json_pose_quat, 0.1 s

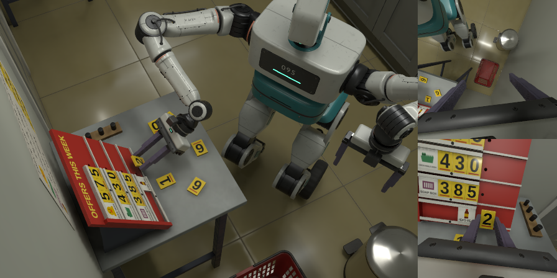R 591 -256 71, 72 -40 -57, -48 -88 0, 39. L 376 339 311, 0 0 -100, 0 100 0, 128. Camera 1073 293 1464, -42 -26 -87, -56 83 2
{"right": {"position": [0.591, -0.256, 0.071], "rotation": [0.115, 0.858, -0.220, 0.450], "gripper": 0.039}, "left": {"position": [0.376, 0.339, 0.311], "rotation": [0.000, 0.000, 1.000, 0.000], "gripper": 0.128}}

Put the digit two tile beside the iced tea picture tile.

{"right": {"position": [0.596, -0.258, 0.067], "gripper": 0.029}}
